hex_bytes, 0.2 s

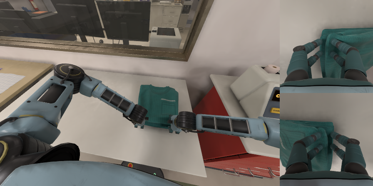R 207 584 227, 5 95 30, -15 30 -94, 21, tips 18 -19 131, 19 18 131, -19 18 131, -19 -17 130. L 3 584 257, 5 95 30, 14 -30 94, 20, tips 19 19 131, 19 -18 131, -19 -18 131, -19 17 130. Base. Head 15 50. Camera 661, 0 77 64, 100 0 0

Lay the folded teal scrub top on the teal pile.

8038007F57DB8077FDAF47FB7C37FB8008008008008008008007AC8007FA7FD7FA82D80D803B178008467F480080B7F58008008008008467FD800800800800800
